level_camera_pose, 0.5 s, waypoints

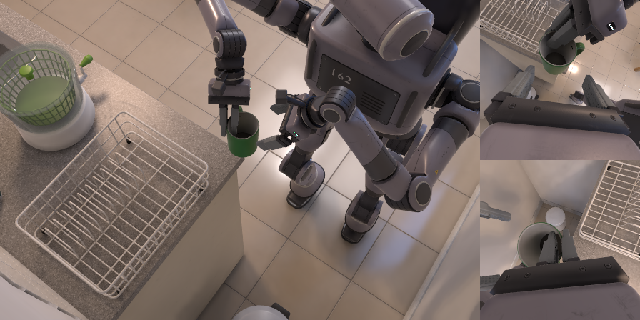R -61 1033 615, -4 79 -61, -100 0 7, 14. L 39 1007 607, -63 75 22, 34 1 94, 94. Camera 1299, -3 89 46, 100 3 0
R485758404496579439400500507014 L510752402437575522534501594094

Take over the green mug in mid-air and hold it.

R489758405502579439400501498000 L507754403438576521532500595094
